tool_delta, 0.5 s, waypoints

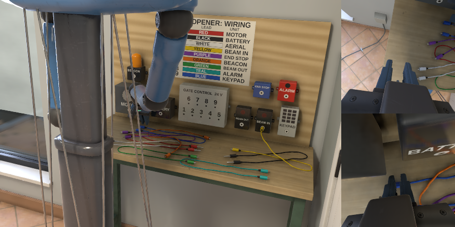R -111 659 1709, 16 88 45, 95 0 -32, 13. L -380 514 1584, 14 92 36, 94 0 -35, 26. Base. Camera 699, 1 34 94, 100 -3 0

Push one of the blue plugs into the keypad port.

R498499522500500500500 L500500500 B500500500
